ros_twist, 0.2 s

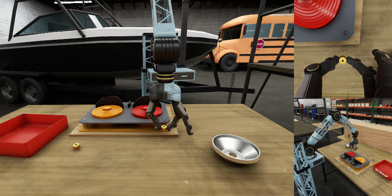R 759 -142 59, 0 0 -100, 21 98 0, 18, tips 0 -23 176, 30 95 176, 0 18 178, -30 95 177. Base. Camera 1264 -262 341, -95 10 -31, 11 99 -1

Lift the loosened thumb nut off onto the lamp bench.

twist: {linear: {x: 0.079, y: -0.023, z: -0.119}, angular: {x: -0.01, y: -0.01, z: -1.11}}
gripper: {position: 0.003}
thumb: {thumb_x: 0.000, thumb_y: 0.000, thumb_z: 0.000}
index: {index_x: 0.000, index_y: 0.000, index_z: 0.000}
middle: {middle_x: 0.000, middle_y: 0.000, middle_z: 0.000}
ring: {ring_x: 0.000, ring_y: 0.000, ring_z: 0.000}
cmd_vel: {linear: {x: 0.000, y: 0.000}, angular: {z: 0.00}}
